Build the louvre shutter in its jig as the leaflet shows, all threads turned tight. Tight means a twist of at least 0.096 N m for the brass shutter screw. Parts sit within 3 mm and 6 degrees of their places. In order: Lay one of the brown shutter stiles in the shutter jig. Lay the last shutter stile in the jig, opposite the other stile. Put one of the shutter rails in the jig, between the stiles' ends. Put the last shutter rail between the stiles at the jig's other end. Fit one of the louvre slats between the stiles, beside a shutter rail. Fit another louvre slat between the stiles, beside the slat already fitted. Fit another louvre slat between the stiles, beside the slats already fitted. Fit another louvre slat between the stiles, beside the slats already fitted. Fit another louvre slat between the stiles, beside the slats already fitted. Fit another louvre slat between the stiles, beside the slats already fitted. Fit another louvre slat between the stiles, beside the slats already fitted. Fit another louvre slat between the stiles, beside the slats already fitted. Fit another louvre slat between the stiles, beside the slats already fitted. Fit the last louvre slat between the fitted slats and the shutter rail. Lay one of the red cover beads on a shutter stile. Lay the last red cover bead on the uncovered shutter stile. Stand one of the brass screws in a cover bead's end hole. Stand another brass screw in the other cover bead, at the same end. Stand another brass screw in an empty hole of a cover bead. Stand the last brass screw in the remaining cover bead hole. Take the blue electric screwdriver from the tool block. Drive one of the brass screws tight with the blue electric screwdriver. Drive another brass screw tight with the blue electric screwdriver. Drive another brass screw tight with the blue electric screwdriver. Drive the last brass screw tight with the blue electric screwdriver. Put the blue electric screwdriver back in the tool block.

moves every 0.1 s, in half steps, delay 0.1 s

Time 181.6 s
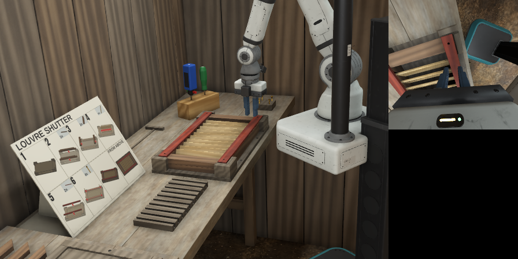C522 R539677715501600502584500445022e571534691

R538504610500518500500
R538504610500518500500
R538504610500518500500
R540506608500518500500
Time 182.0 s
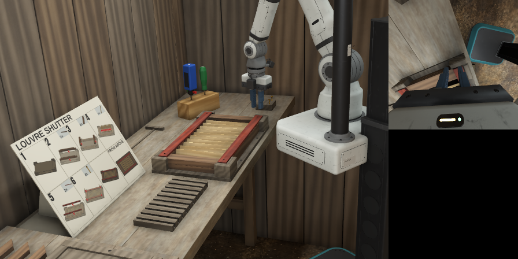C522 R547678737500600501576500435022e575537703

R540506608500520500500
R537504608501520499500
R537504608501518499500
R538504607500518500500
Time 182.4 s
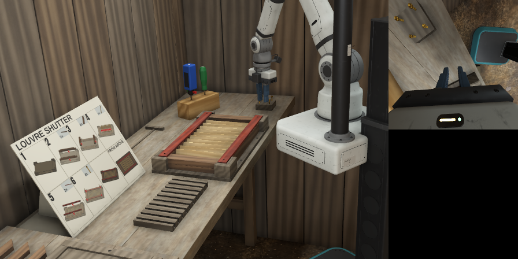C522 R554679759500600500566500425022e579542715

R539504604500518500500
R532504588501514501500
R522502567501510501500
R513502537500506500500
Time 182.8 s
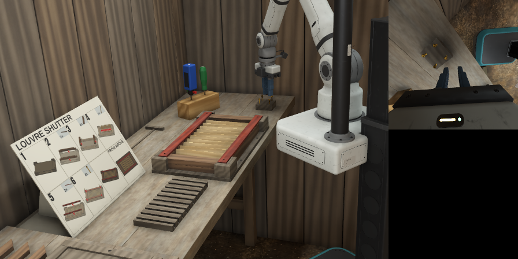C522 R561680778500600499557500418022e584548726

hold
R500500500
hold
hold
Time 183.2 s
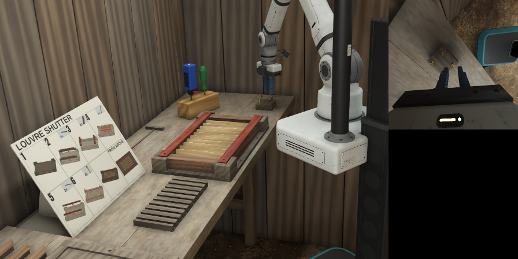C522 R563680785500600499554500416022e584550729

hold
R499520501500500500496
R500540503
R500546503
